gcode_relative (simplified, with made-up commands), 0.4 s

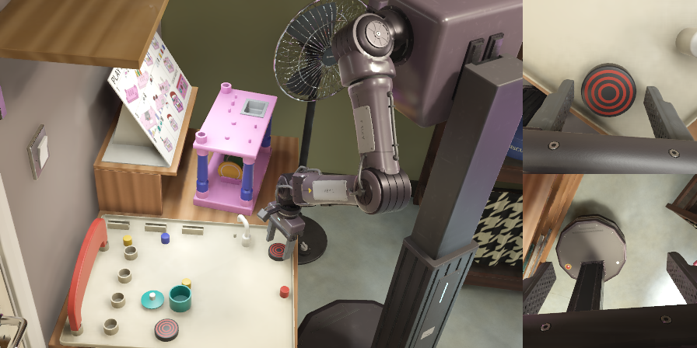R 411 -170 1220, 0 0 -100, 0 -100 0, 110. L 166 303 796, 0 12 -99, 100 3 0, 69. Base. Camera -754 1027 1995, 64 -45 -63, -53 -85 7

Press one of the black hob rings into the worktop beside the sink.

T2 G91 G1 X0.3 Y2.0 Z-14.4
